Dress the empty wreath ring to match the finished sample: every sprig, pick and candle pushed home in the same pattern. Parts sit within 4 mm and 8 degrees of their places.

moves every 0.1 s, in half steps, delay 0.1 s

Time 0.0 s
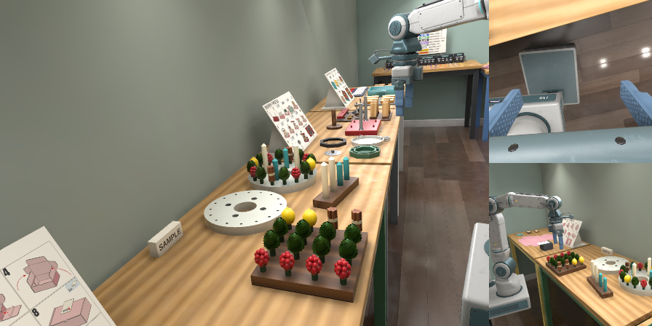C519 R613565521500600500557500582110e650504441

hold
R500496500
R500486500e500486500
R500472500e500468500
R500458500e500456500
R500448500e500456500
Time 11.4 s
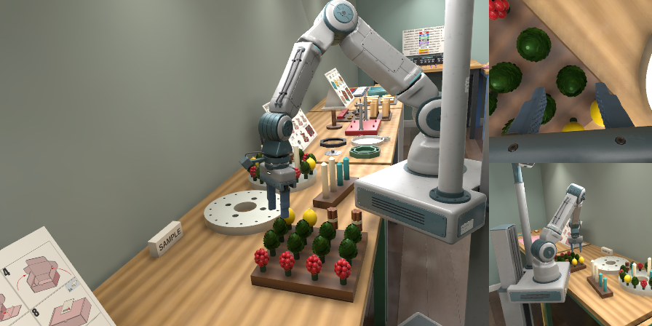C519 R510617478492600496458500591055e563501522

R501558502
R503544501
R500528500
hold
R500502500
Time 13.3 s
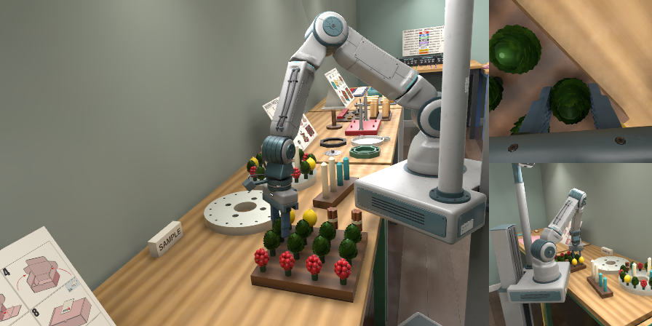C519 R510629478492600497457500590039e559505520

R493440508500496500500
R485432519500492500500e528480537
R463444541500484500500e516496553
R441462566500478500500
R429482581500472500500
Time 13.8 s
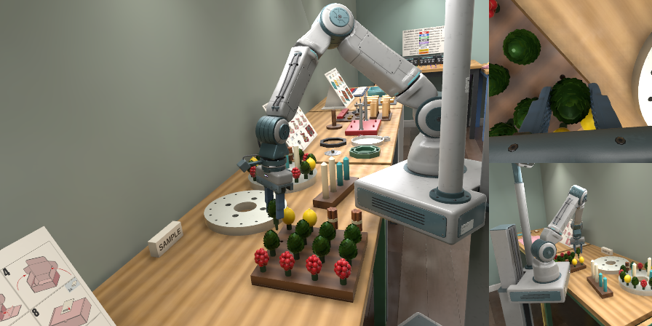C519 R505614484492600496450499586039e564502530

R426490585500468500500
R426492585500466500500
R426492585500464500500
R425494583499462503500
R425494583499462503500
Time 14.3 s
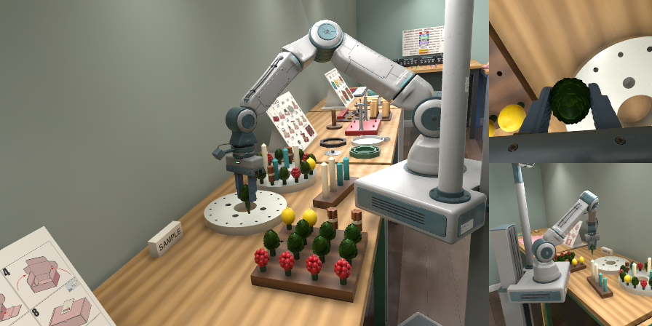C519 R486611507494600494426500567039e559515545

R427494582501462502500
R426494585501464502500
R426494585501466502500e467570515
R426492585501470502500e461576502
R428496579503474501500e459580485
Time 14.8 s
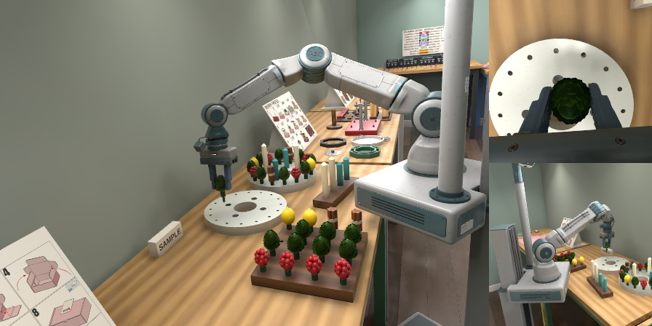C519 R467609529496600491408500540039e551533550

R435500571503480501500
R456512550501488502500
R476522528501494502500
R491516509
R496506502
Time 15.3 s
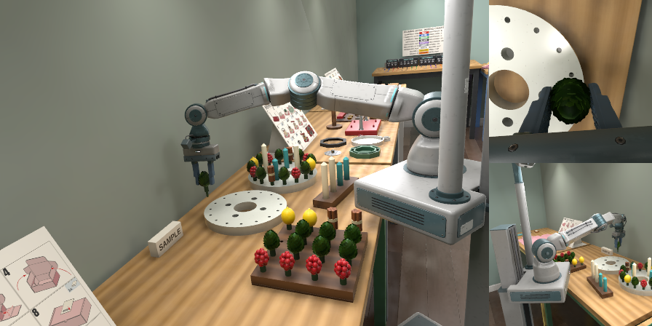C519 R455612543497600491404500528039e544547545

hold
hold
hold
hold
R505512502
R508526503
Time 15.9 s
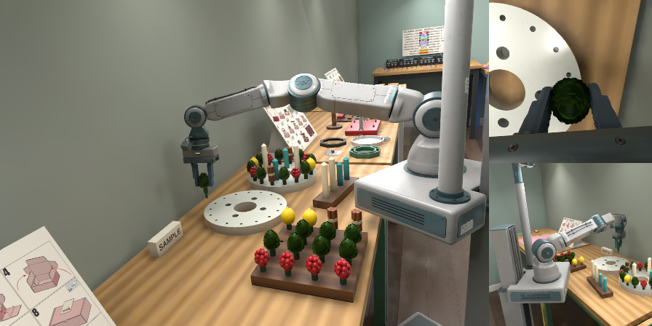C519 R455612543497600492404499528039e544547545

R506538504
R503544501
R502546499
R502546499
R500540500
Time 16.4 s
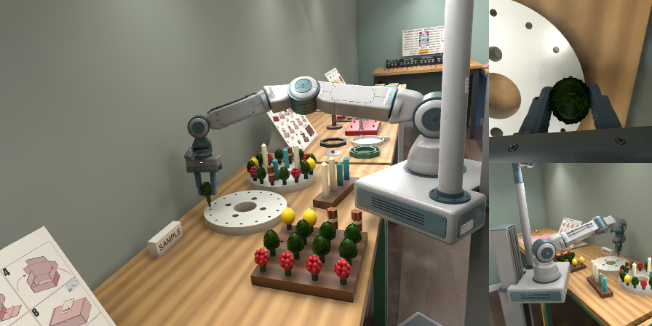C519 R456623543497600492404499528039e544551547

R500534500
R502520499
hold
hold
R500504500499500498514
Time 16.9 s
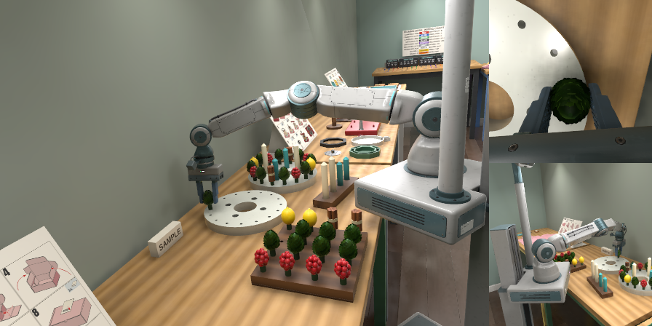C519 R456628544496600492404499528039e544553547

hold
R500502500
hold
hold
hold
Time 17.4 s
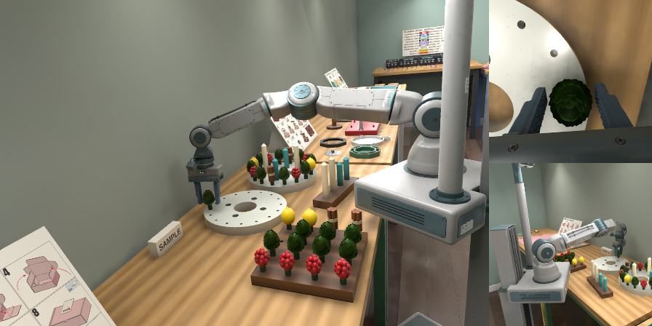C519 R456629544497600491404500528053e543554547

hold
hold
R501498502
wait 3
R502482499
R502462499
R504438498500498500500
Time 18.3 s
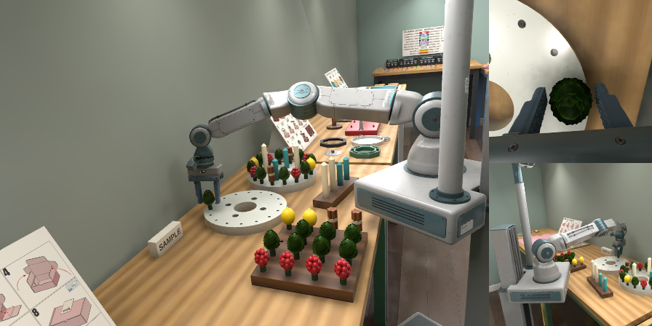C519 R456626544497600491404500528053e544551547

R510428493500494500500
R530430476500490500500
R555446458500488500500e542422535
R575468444500486500500e549422538
R583486438499486498500e548432532
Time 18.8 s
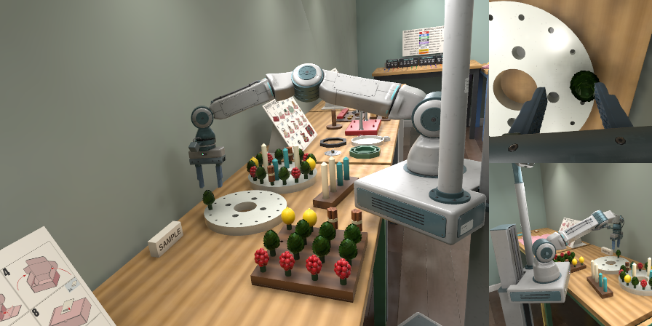C519 R464611537497600492402499521053e552534553

R587496433499484498500
R586498431499482498500
R586498431499482498500
R585500434497482499500
R585500434497482499500
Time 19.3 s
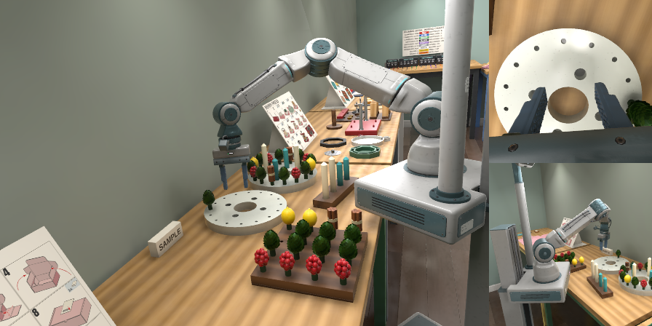C519 R486610520499600492400500505053e563519555

R585500434499482498500
R586500431499484498500e525464492
R585500432499486498500e522468491
R581502439499488498500
R574504442500490500500
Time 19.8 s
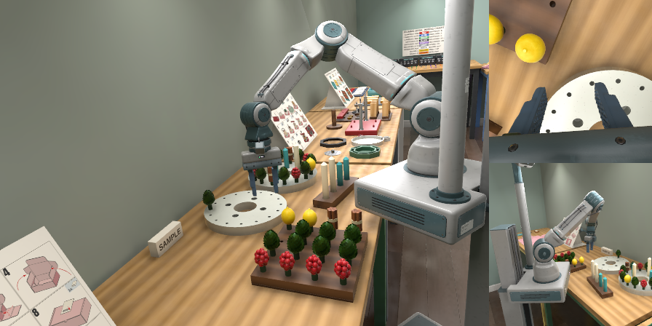C519 R508610502501600491400500491053e569509552

R554512457
R534518474499498498500
R515514490
hold
R501500502
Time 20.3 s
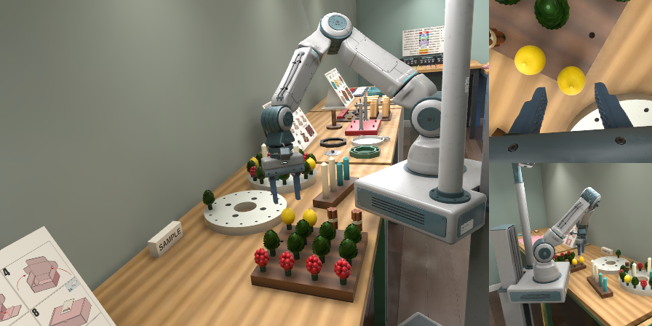C519 R518614494501600491401500487053e570506549

hold
hold
hold
R499514498
R497532499
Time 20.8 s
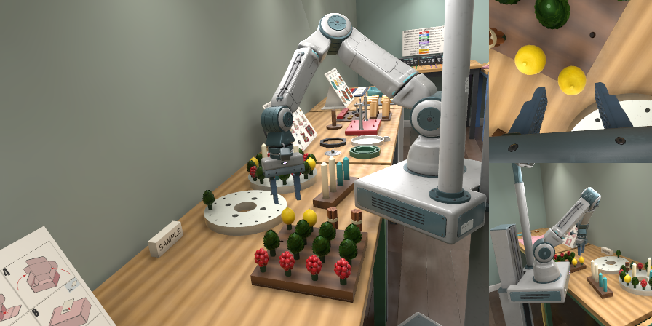C519 R518614494501600491401500487053e569507549

R497552499
R500562500
R502556499
R502542499
R500522500
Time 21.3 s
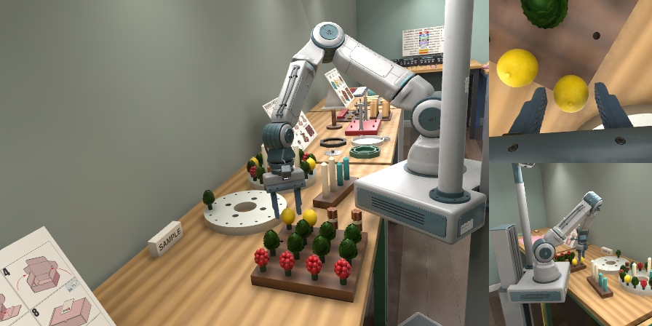C519 R518627494502600491401501487053e562513548

hold
hold
R500498500500498500460
R500500500500498500460
R500500500500500500460
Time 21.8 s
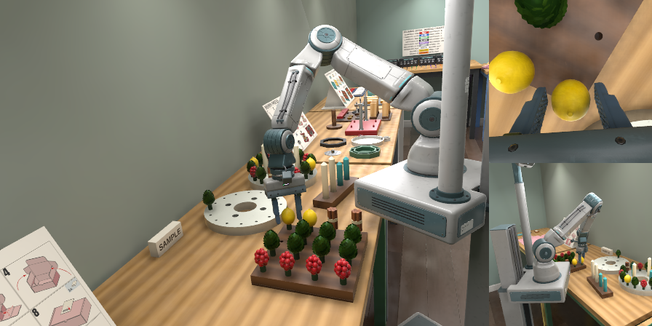C519 R518629494502600491401501487039e562514548

hold
hold
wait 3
R500482500e509494509
R498462501
R493442508500502500500
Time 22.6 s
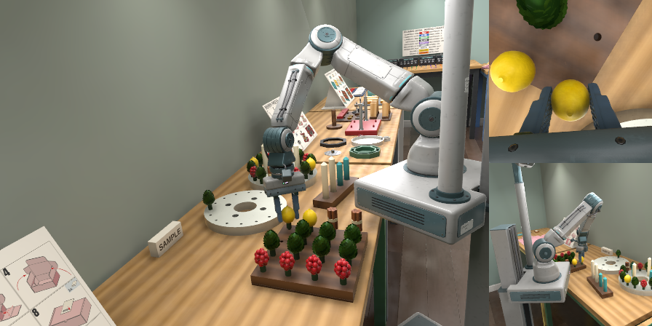C519 R518625494502600491401500487038e564512549

R484434517500506500500
R461446538500512500500
R440466559500516500500
R426484576500522500500
R422494580500524500500
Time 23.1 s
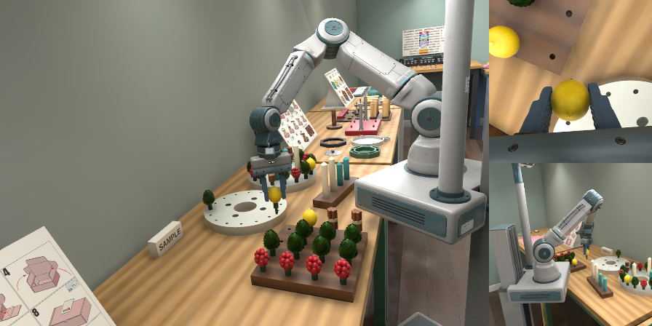C519 R506613506501600491400500499038e568511553

R422498580500526500500e486536525
R421500578501528502500e483538520
R421500578501530502500
R421498578501528502500
R421498578502528499500
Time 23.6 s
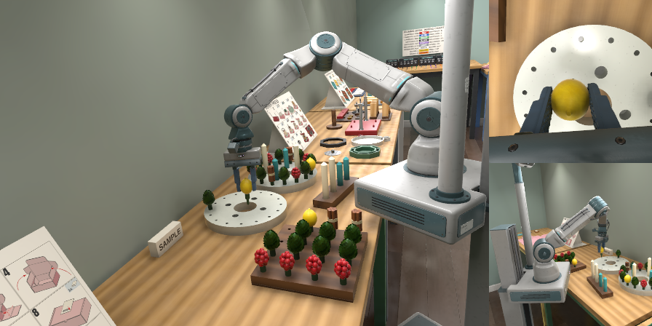C519 R486613527498600491403500524038e563521558

R422498580502528499500
R421500578501526502500
R421498578501524502500
R425500574501520502500
R433506568503514501500
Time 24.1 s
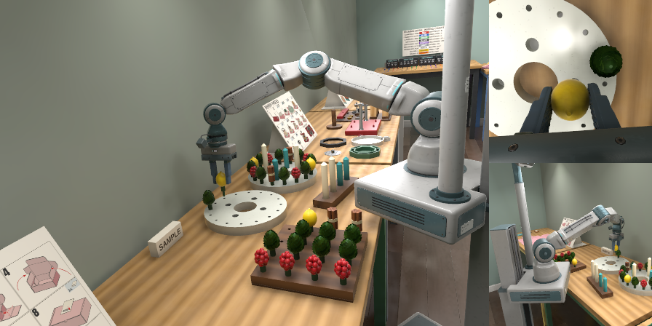C519 R466612547497600491411501545038e553535555

R455518548503508501500
R474524524501504502500
R489516510501502502500
R497506504
hold
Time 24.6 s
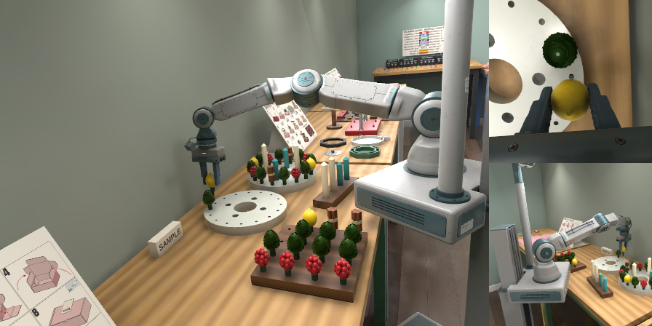C519 R459616555496600492413500549038e548545552

hold
R502510499
R504520500
R504528500
R503530501
R502532499
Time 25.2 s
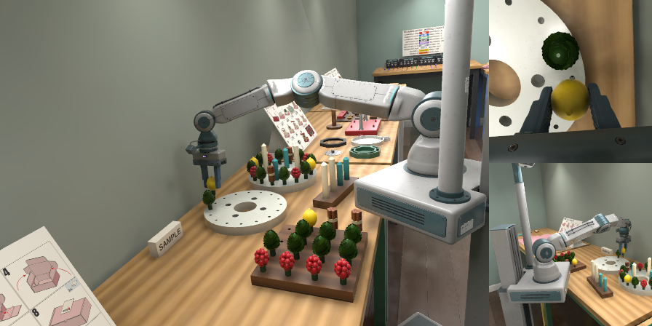C519 R459620554496600492413500549038e548547553

R502532499
R500530500e499522507
R500526500e498520505
R500516500
hold
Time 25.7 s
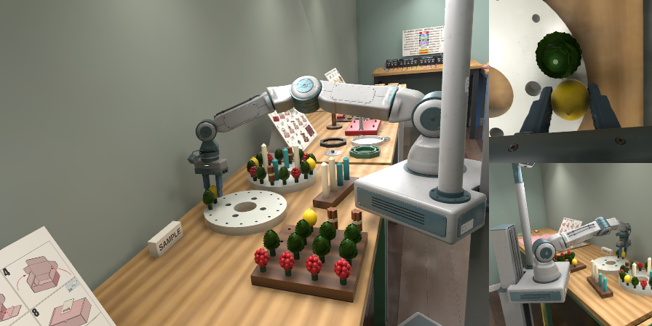C519 R459628554496600492413500549038e547550553

hold
R500506500500500500515
hold
hold
hold
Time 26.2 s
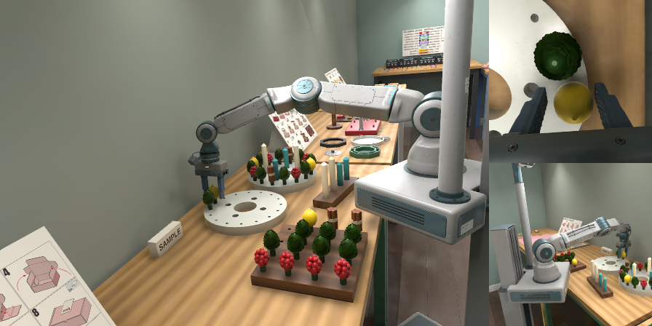C519 R459629554496600492413500549053e547551553

hold
hold
hold
hold
R502482499
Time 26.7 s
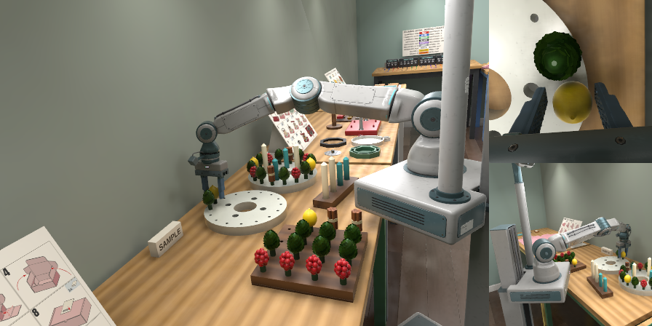C519 R459629554496600492413500549053e547551553

R502460499
R504436498500504500500
R508424489500508500500
R526430467500512500500
R547448442499514498503
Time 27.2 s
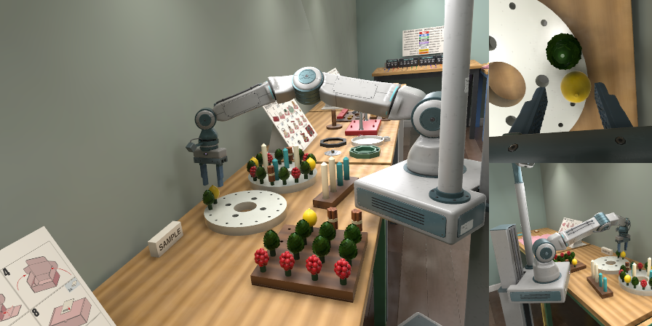C519 R462613551495600493415500553053e551539554

R563470425499518498500
R568488418500520500500e542422503
R571498415500522500500e537432497
R569500415497522499500
R568500414497524499500
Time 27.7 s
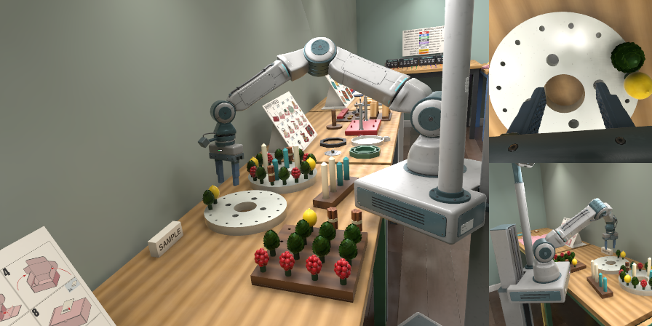C519 R479610530494600494427500568056e561519553

R568500414499524498500
R570500413500524500500
R569500415500526500500
R569500415499526498500
R569500415499524498500
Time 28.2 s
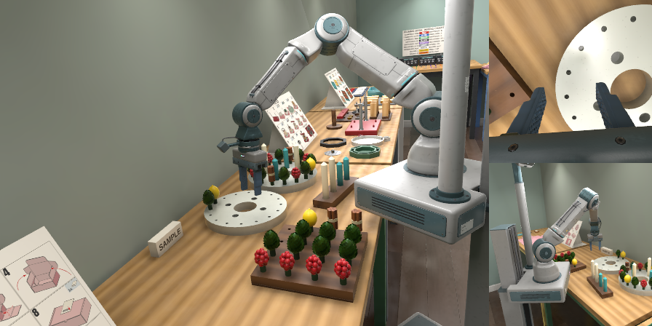C519 R497610507492600495444500583056e567504541

R569500415499522498500
R569500415500522500500e518466446
R569500415500520500500
R569502415499518498500
R567502419499514498500
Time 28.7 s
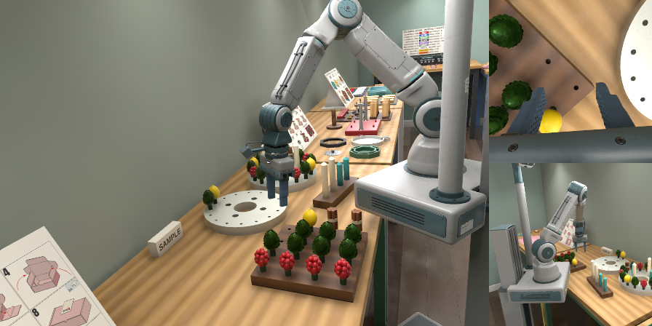C519 R515611484491600497461500592056e572494526

R560504424500512500500
R544512446
R528520468
R513514486499500498500
hold
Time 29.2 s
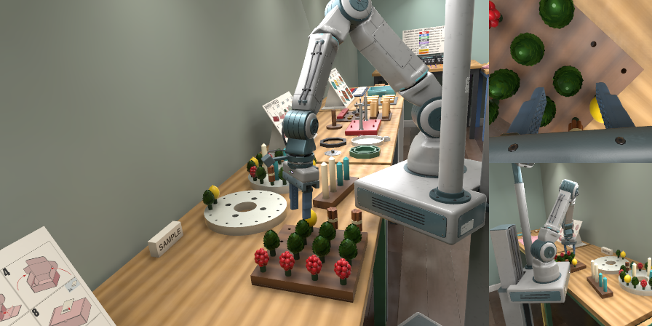C519 R525614472491600497467500594056e572492516

R500500500
hold
hold
hold
R501514497
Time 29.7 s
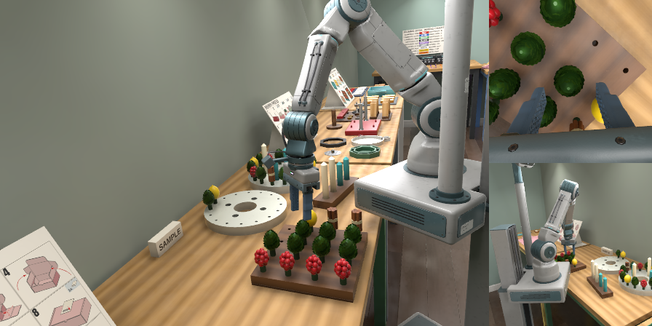C519 R524614472492600497467500594056e572492516

R503532496
R503550496
R502560499
R500556500
R500540500
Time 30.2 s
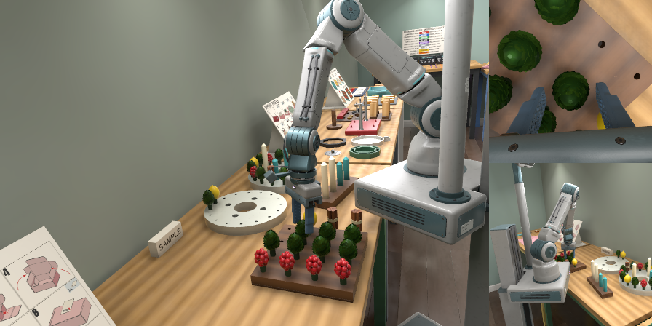C519 R525626471492600497466500594056e565498512

R500520500
hold
hold
R500500500500502500460
R500500500500502500460
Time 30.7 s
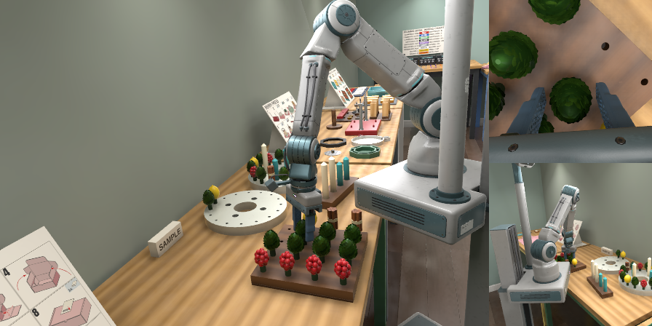C519 R525629471492600497467500594044e563499511

R500500500500500500460
R500500500500500500490
R501500502500500500490
R501500502500500500490
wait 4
R500480500
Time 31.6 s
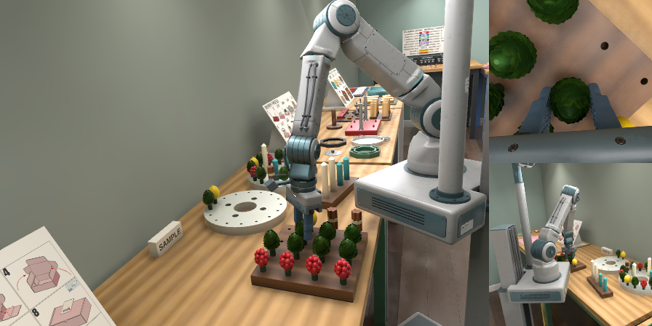C519 R525629471492600497467500594039e563499511

R500460500
R495442507
R486434521500498500500e532474542
R468446548500494500500e524486555
R454468573500494500500e512500563
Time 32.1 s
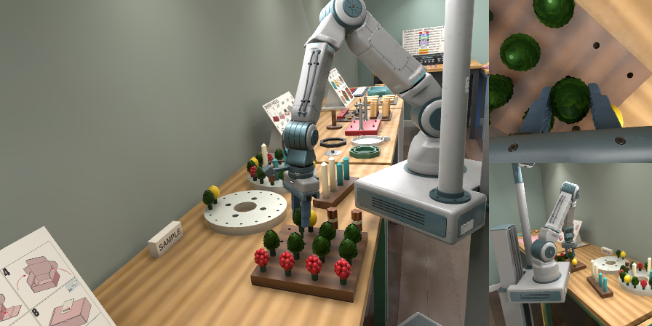C519 R523617474491600497466500594039e570494519

R442486590500492500500
R441496595500492500500
R441498595500490500500
R440500593500490500500
R438500594500488500500
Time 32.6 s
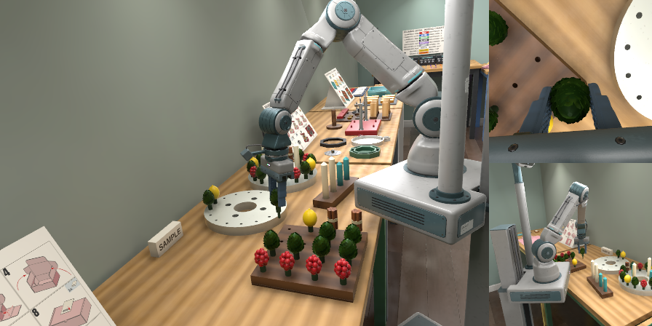C519 R508613498492600496459500591039e570499536

R438500594501488502500
R441498595501488502500
R441498595501488502500
R438498594500490500500
R438500594500490500500e484550548
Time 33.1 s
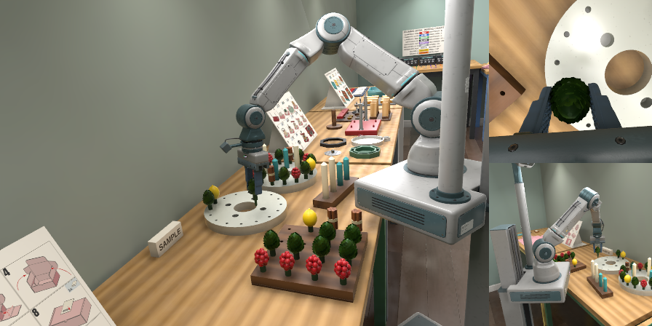C519 R492613523493600495449500586039e567510550

R440500593501490502500e485554546
R441500595501490502500
R441498595501490502500
R440500593500490500500
R442502590
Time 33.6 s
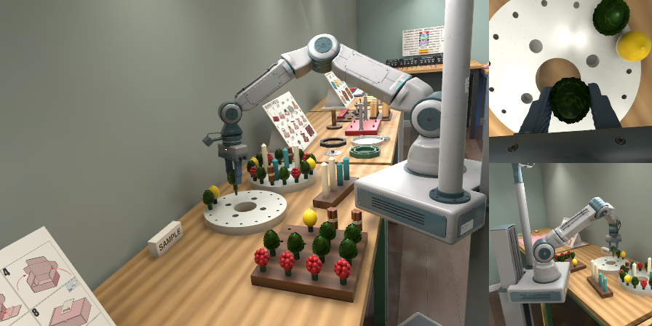C519 R477613549493600494441500581039e561525559

R447506581503496501500
R463516555503496501500
R480524531
R492518511
hold
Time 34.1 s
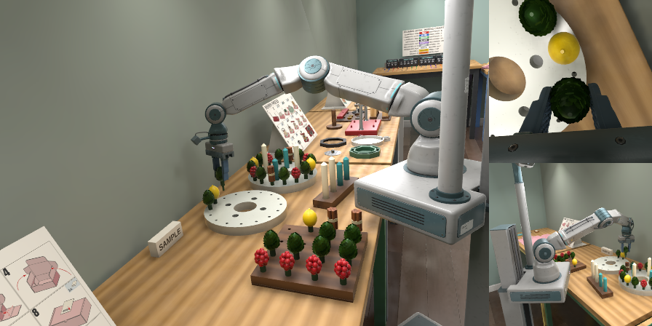C519 R467616564494600494438501579039e555537560

hold
R500510500
R501522502
R501530502
R502530499
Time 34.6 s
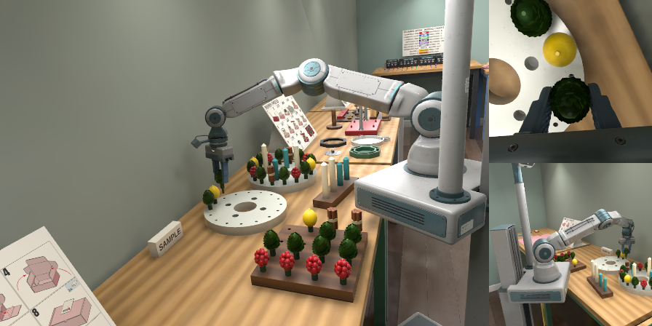C519 R467619564493600495438500579039e555539560

R502530499
R500530500
R500530500
R500526500
R500516500
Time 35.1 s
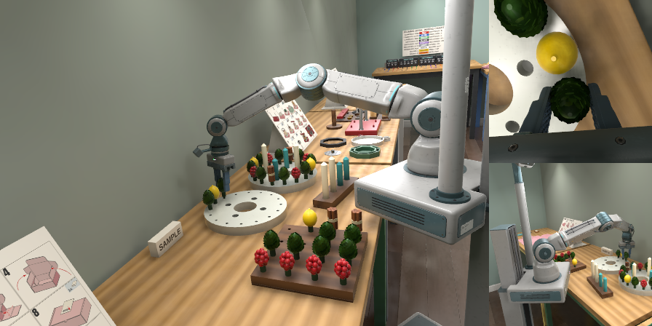C519 R467628564493600495438500579039e554543560

hold
hold
R500506500500500500515
hold
hold
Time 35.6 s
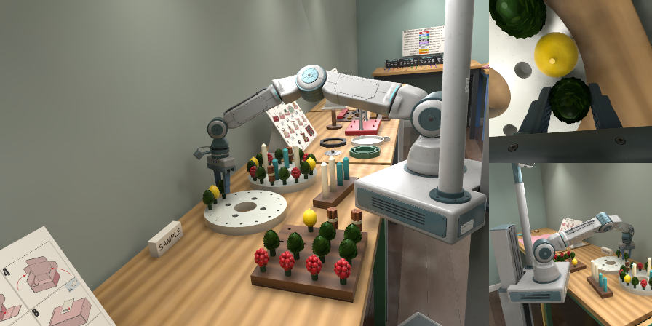C519 R467629564493600495438500579054e554543560

hold
hold
hold
R501480502
R502458499
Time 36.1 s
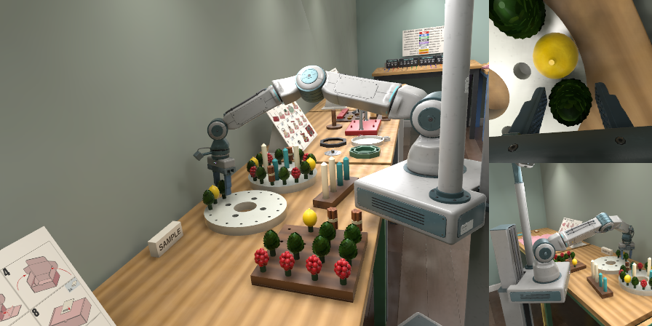C519 R467628564493600495438500579054e554542560

R502434495e513466500
R504424482500502500500e514458497
R512430453500504500500
R521450422500504500497
R526472401500504500500
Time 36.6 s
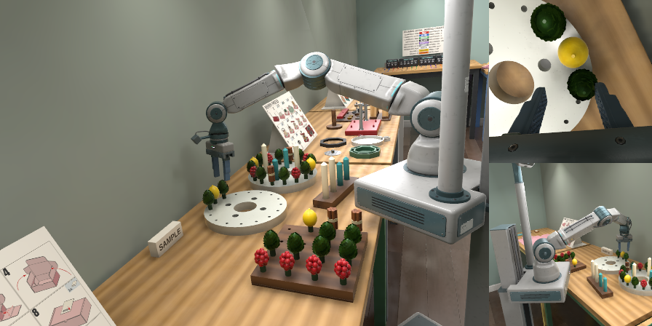C519 R469611555493600495440500580051e558529558

R527490394499506498500
R528498392499508498500
R527500390498506501500
R527500390498506501500e502468463
R528500392500508500500e497474459
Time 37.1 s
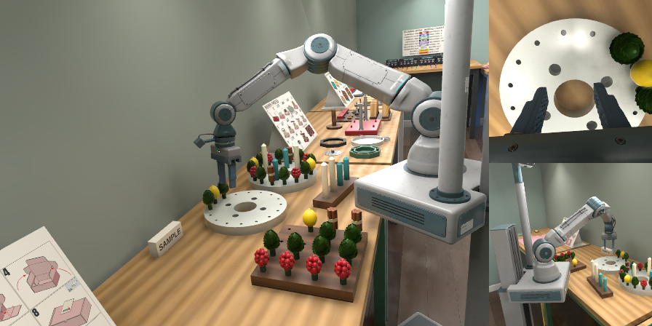C519 R476610526492600495445500583051e559518548

R528500392500508500500
R528498392500506500500
R531500392499506498500
R529502393499508498500
R528500392500508500500
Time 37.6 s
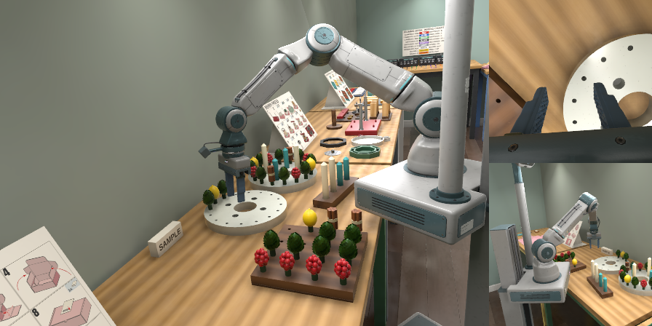C519 R483611498492600496451500587051e557512534

R527500390500506500500
R529500389500506500500
R528500392500506500500e489498443
R528500392500504500500
R529502393500504500500
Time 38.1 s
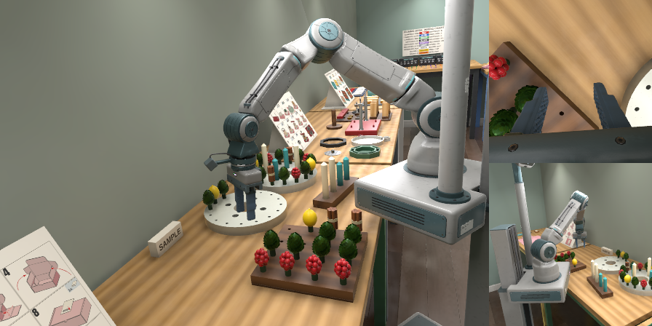C519 R490611468492600497456499590051e555510518

R527502394498504501500
R524504402498504501500
R518512430
R512518458
R506514481
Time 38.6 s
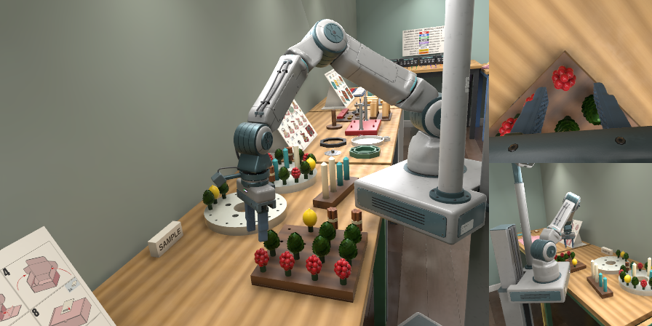C519 R495613447491600496458500591051e553512504

hold
R501500502
hold
R498502501
R499516498
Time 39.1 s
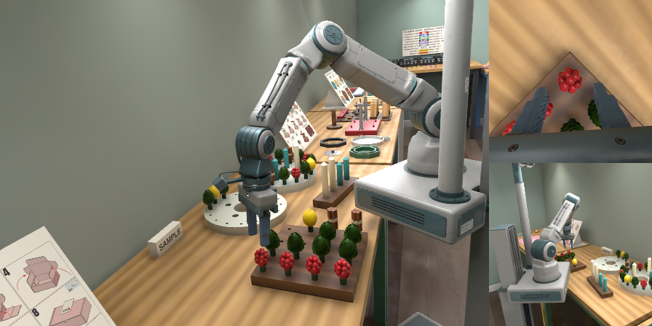C519 R495614446491600496458500591051e552512504

R502532499
R503552501
R501562502
R500558500
R500542500
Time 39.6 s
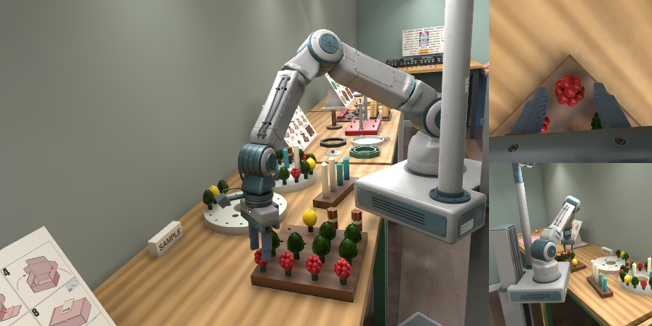C519 R495627446492600496458500591051e549518501

R503522501500500500500
R503508501
R500500500
R500500500500500500460
R500498500500500500460
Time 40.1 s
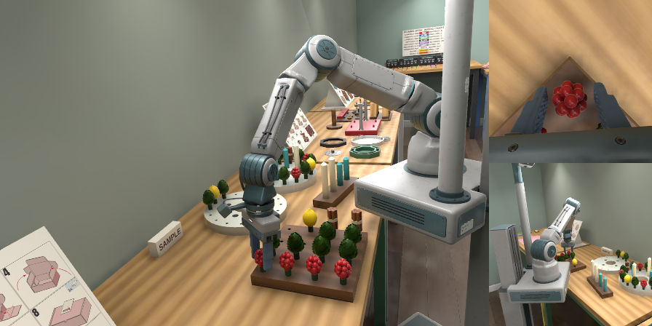C519 R495630446492600496458500591036e548520501

R500500500500500500464
hold
hold
hold
R500480500
R501458502e509482513
